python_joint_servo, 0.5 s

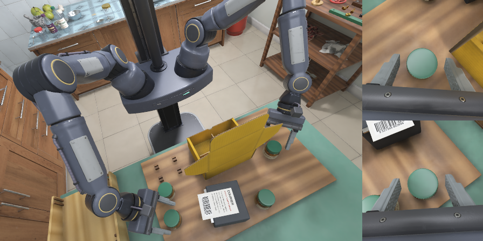R joints 9 53 -8 76 37 41 79, 633 -204 91, 33 52 -79, 85 -53 0, 70. L joints 26 42 9 96 29 22 85, 568 250 90, 44 -43 -79, -70 -72 1, 70. Torso joints 581. Base. Camera 744 -127 719, -56 14 -82, 39 91 -12
right.servo_j([0.164, 0.924, -0.135, 1.326, 0.644, 0.712, 1.378])
right.gripper.move(0.070)
left.servo_j([0.459, 0.740, 0.154, 1.682, 0.512, 0.387, 1.480])
left.gripper.move(0.070)
torso.move(0.581)
base.move(0.000, 0.000, 0.000)

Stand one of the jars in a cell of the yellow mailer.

right.servo_j([0.175, 0.962, -0.122, 1.316, 0.655, 0.686, 1.356])
left.servo_j([0.476, 0.785, 0.171, 1.671, 0.521, 0.353, 1.451])
